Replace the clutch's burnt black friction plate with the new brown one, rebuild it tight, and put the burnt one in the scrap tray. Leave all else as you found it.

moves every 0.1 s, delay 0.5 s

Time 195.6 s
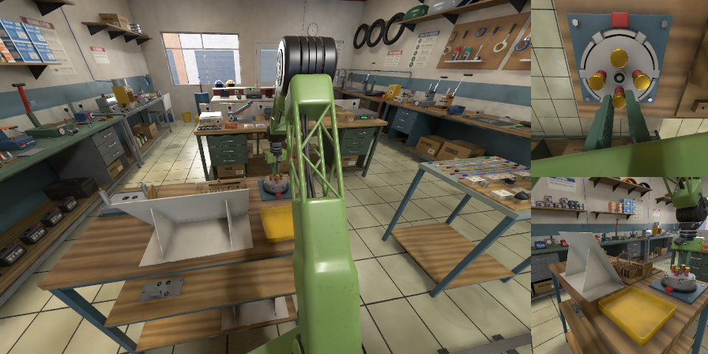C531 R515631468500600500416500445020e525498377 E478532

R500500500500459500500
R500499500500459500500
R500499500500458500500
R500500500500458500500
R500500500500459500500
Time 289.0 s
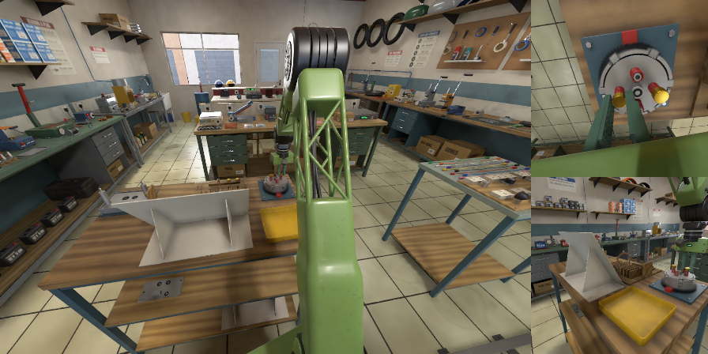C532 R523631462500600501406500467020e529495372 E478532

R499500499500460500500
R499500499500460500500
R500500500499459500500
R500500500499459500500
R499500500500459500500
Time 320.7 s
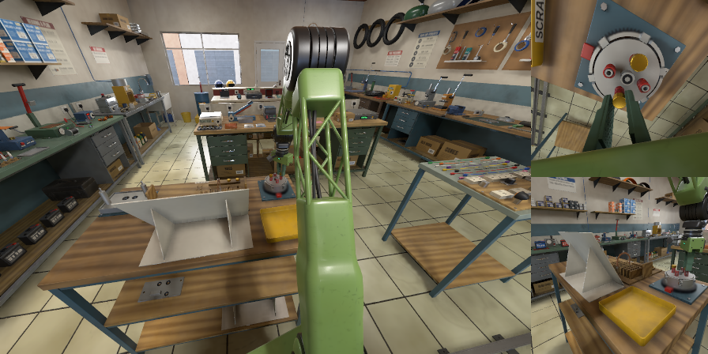C531 R523630462500600500415500553019e529495372 E478532

hold
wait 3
R500499500500500500510
R500499500500500500508
hold
hold
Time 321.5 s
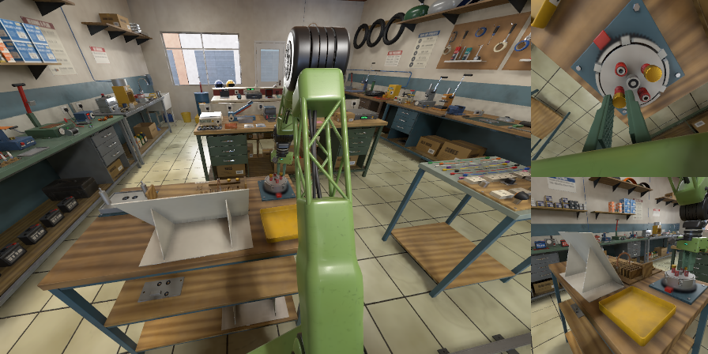C532 R523630462500600500404500529020e529495372 E478532

R500500500500505500500
R500500500500520500500
R500500500500534500500
R500500500500540500500
R500500500500541500500
R500500500500540500500
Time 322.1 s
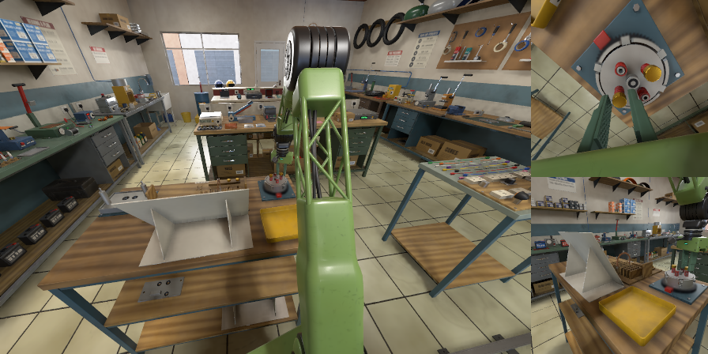C531 R523630462500600500405500530028e529495372 E478532

R500500500500540500500
R500500500500540500500
R500500500500541500500
R500500500500541500500
R500500500500540500500
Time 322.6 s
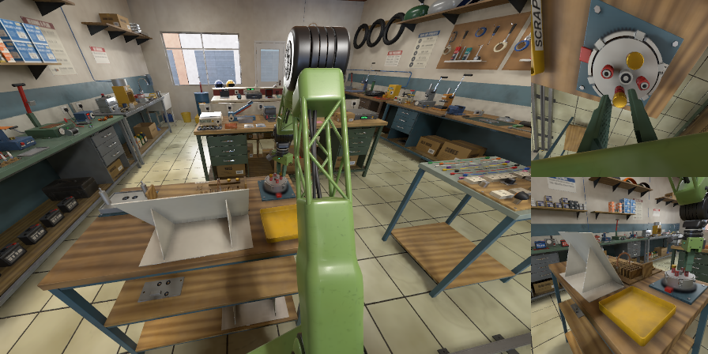C531 R523630462500600500443500582028e529495372 E478532

R500500500500540500500
R500500500500540500500
R500500500500540500500
R500500500500540500500
R500500500500541500500
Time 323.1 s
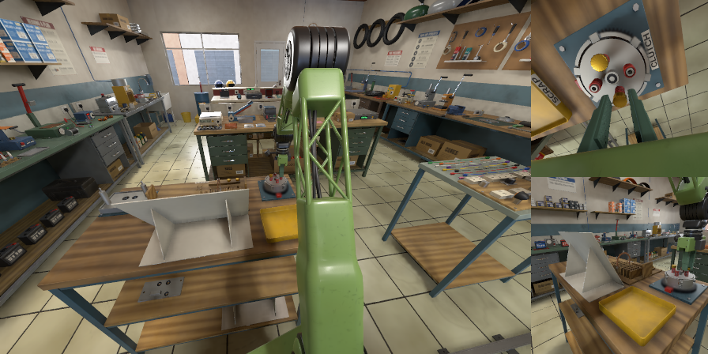C531 R523630462500600500515500599028e529495372 E478532

R500500500500541500500
R500500500500532500500
R500500500500516500500
hold
hold
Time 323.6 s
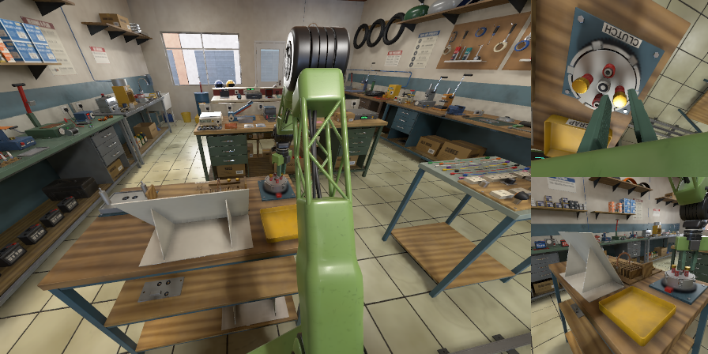C531 R523630462500600500579500561028e529495372 E478532

R500500500500500500500
hold
R500500500500500500472
hold
hold
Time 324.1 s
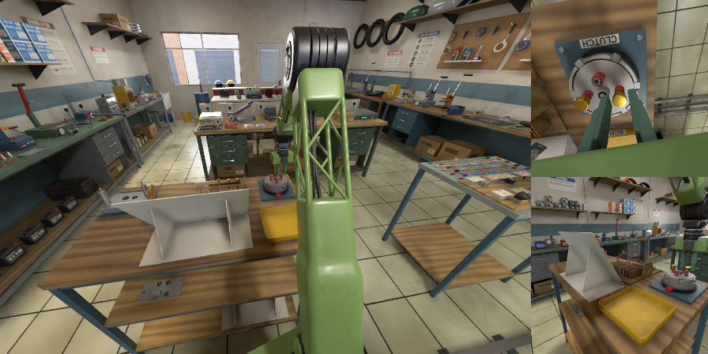C531 R523630462500600500596500528028e529495372 E478532

hold
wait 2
R500499500500492500500
R500499500500476500500
R500499500500464500500
R500499500500460500500
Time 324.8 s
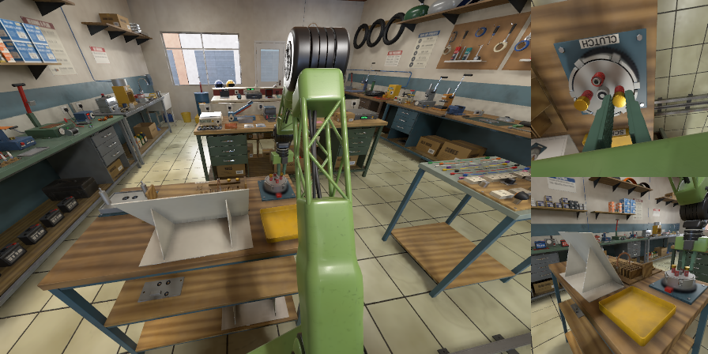C531 R523630462500600500596500528019e529495372 E478532

R500499500500460500500
R500499500500460500500
R500499500500460500500
R500499500500460500500
R500500500500459500500
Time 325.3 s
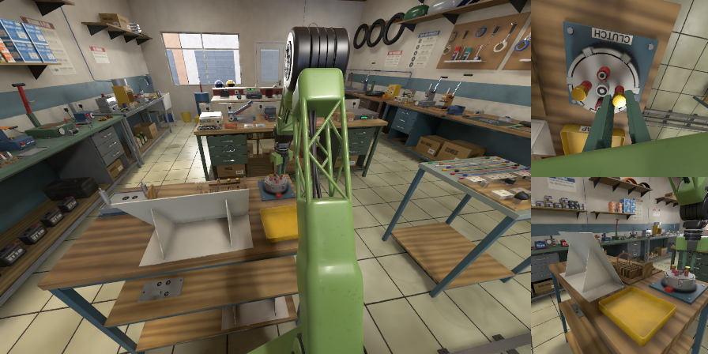C532 R523630462500600500573500568019e529495372 E478532

R500500500500459500500
R500499500500460500500
R499499500500460500500
R500499500500460500500
R500500500500460500500
